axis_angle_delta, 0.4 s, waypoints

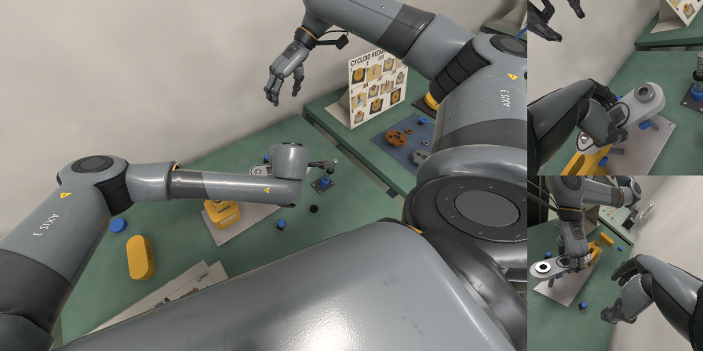R 579 -262 344, -1 1 -100, -19 98 1, 59, tips 17 9 124, 27 84 125, 6 84 125, -13 41 67. L 418 -197 194, 0 -1 -100, -98 20 0, 50, tips 17 -15 124, 27 -82 125, 6 -81 125, -14 -43 56. Base. Camera 115 -24 711, 49 -18 -85, -34 -94 0

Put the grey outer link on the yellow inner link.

right position: 0.0 0.0 0.0; gripper: 5.0; thumb: 0.0 0.4 0.0; index: 0.0 -0.4 0.0; middle: 0.0 -0.5 0.0; ring: 0.0 0.0 0.0
left position: 0.0 0.0 0.5; rotation: -0.47 0.73 0.50 0.1; gripper: 5.5; thumb: 0.0 0.3 0.0; index: 0.0 -0.2 0.0; middle: 0.0 -0.2 0.0; ring: 0.0 0.0 0.0
base: 0.0 0.0 0.0
